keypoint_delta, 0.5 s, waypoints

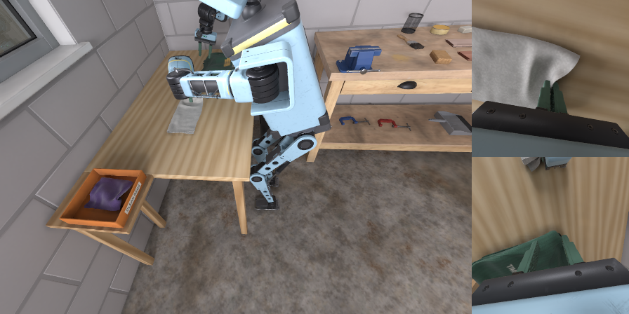R -219 491 1182, -25 97 2, -96 -25 11, 44. L -316 659 996, -6 100 -3, 13 4 99, 4. Base. Camera 1481, -6 77 63, 100 8 0

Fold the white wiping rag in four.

R500500500505501499496498500 L495444459503498517504502526 B500500500
